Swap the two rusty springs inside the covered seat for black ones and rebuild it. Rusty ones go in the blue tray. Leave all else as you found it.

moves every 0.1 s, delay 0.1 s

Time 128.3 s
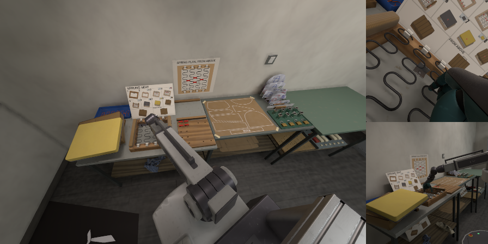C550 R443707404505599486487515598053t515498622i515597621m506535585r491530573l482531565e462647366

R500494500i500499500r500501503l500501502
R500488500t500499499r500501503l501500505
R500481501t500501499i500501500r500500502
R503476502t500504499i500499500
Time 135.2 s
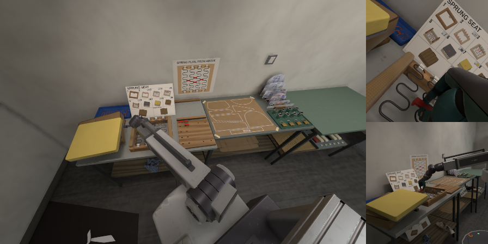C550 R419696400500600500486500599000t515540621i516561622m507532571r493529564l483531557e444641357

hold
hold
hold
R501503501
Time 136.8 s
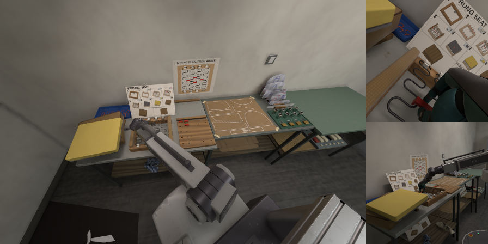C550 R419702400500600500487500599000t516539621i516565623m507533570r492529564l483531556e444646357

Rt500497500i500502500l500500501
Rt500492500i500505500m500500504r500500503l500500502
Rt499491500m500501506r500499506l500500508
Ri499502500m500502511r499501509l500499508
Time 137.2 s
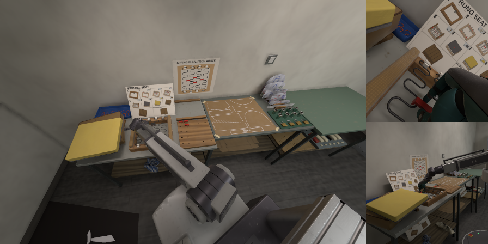C550 R419702400500600500487500599001t516534621i516568623m507533572r493529566l483531557e444646357

R500495501m500501506l500501507
R501490501t500498500i500498500m500500507l500501504
R507484503t500499501i500497500m499501506r500501503
R515482507t500499501i500498500m499502506r500501503l500501502
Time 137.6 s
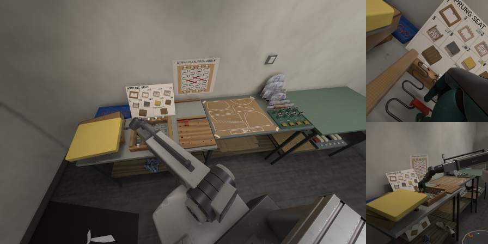C550 R420698400500600500487500599007t515529621i515568623m507534583r492530574l482531566e445643357

R529486513m500501503r500501503l500501502
R542494518m500502502l500501505
R551498522m500501501
R554498523l500500502
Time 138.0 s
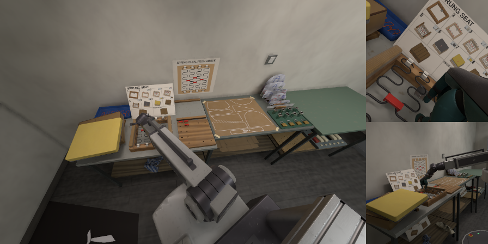C550 R433694406500600500486500599008t515529622i515567623m506536586r492531577l482532569e454640360

R554498523l500500501
R553498523
R553498523
R554498523
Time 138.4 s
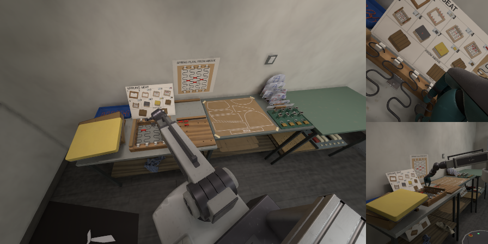C550 R455694415500600500486500599008t515529622i515567623m506536587r492531578l482532570e473639367

R553499522
R553501522
R552506522
R548511521
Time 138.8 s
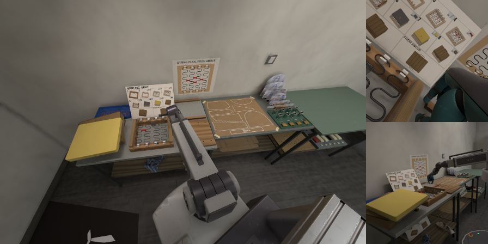C550 R480694426499600500486500599008t515529622i515567623m506536587r492531578l482532570e496639376

R540517518
R531521513
R520517509
R511511505
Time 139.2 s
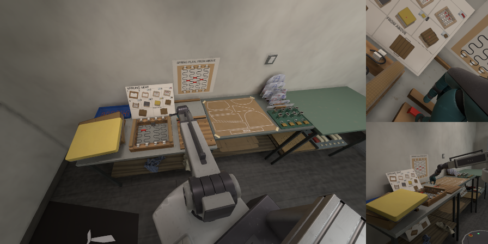C550 R493701431500600500487500599008t515529622i515567623m506536587r492531578l482532570e506646381

R505505503
hold
R500500500500499500500
hold
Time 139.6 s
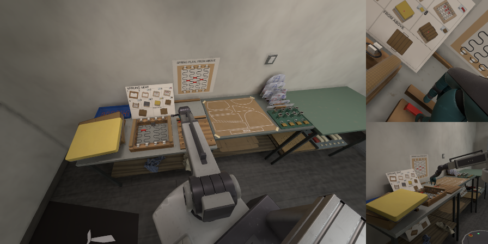C550 R495703432500600500486500599008t515529622i515567623m506536587r492531578l482532570e507647382

hold
R499503502
R499507503
R499512503
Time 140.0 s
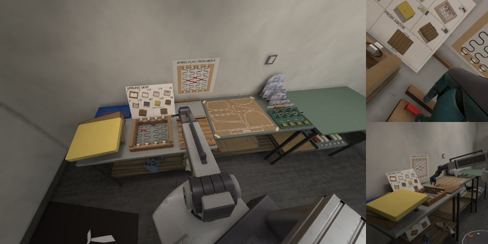C550 R495703432500600500486500599008t515529622i515567623m506536587r492531578l482532570e507647382

R499514503
R500515502
R500514501
R500511500
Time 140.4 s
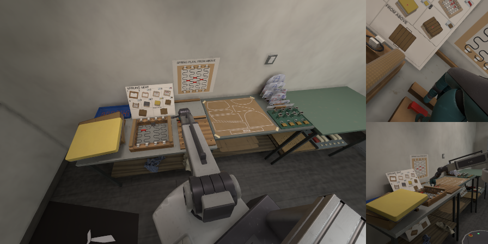C550 R494709433500600500486500599008t515529622i515567623m506536587r492531578l482532570e507651383

R500508501t500502500i500501500
R500505501t500506500i500498500
hold
Rt500505500
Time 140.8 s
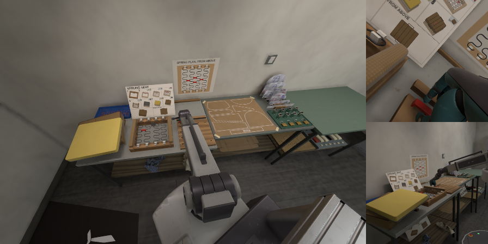C550 R495712433500600500486500599004t515532622i515566623m506536587r492531578l482532570e507654383

Rt500504500i500497500
Rt500504500i501496500
Rt500504500i501495499
Rt500504500i501495499
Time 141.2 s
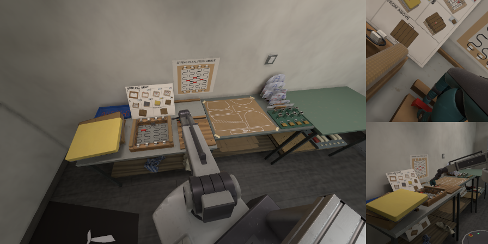C550 R494712433500600500486500599000t515537622i516562622m506536587r492531578l482532570e507655383

Rt500503498i500497499
Rt501510495i501491498m500499497r500499497l501500498
Rt502517492i502485496m500498496r500499496l501499496
Rt502517493i503483495m500498496r500499496l502499496
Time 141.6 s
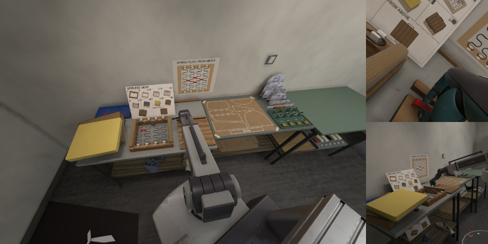C550 R494712433500600500486500599000t515539621i516561622m506536585r492531576l482532568e507654383

Ri503482494m500498496r500499496l502499496
Rm500498496r500499496l502500496
R499496501t502517493m501498496r500499496l501499496
R499489500i503484495m501499496r500499496l501499496
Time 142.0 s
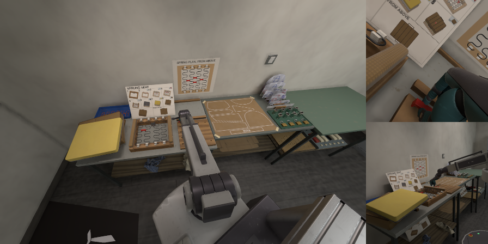C550 R494711433500600500486500599000t515538621i516560622m506534581r492529572l484531563e507654383

R497480499m500499496r500499496l500500497
R494474497m500499496r500499496
R485469492i502483495m500499496r500499496l500500498
R476466486t503517493m500499496r500500496l500500498
